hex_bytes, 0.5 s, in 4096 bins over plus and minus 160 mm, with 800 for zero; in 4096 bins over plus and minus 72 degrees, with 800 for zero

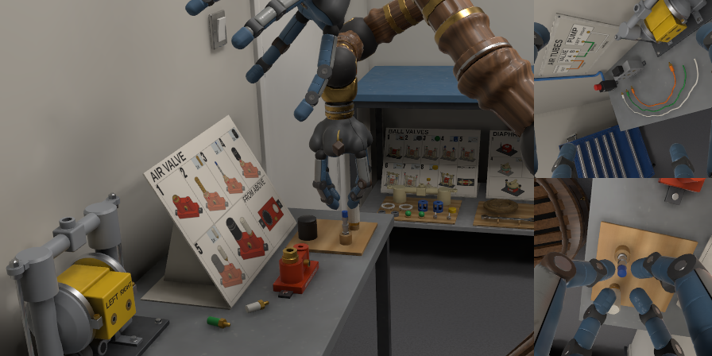R 123 591 1569, 0 100 0, -61 1 79, 32, tips 0 -26 179, 26 0 179, 0 25 178, -26 0 179. L -39 199 1126, -75 61 -24, 3 40 92, 195, tips 0 110 179, 110 0 179, 0 -110 179, -110 0 179. Camera 705, -2 32 95, 100 7 0

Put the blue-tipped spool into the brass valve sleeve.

7E97F89067F6808801D638008008008008008008008008008008008008038047FD800800800000800800800800800800800800800800800800
